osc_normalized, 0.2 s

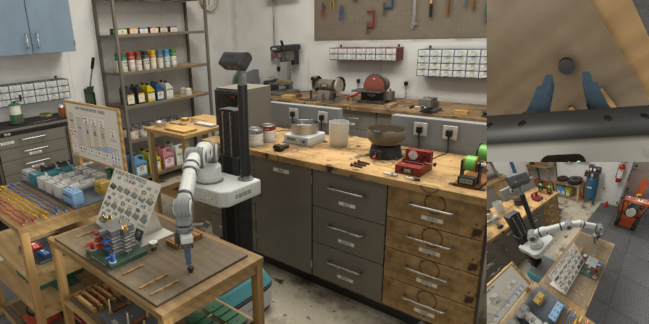R 620 476 75, -1 0 -100, 58 82 -1, 38. Base. Camera 1620 1737 954, -70 -65 -29, -67 74 -5

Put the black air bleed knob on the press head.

[-0.019, 0.008, -0.150, 0.000, 0.000, 0.000, 0.31, 0.000, 0.000, 0.000]
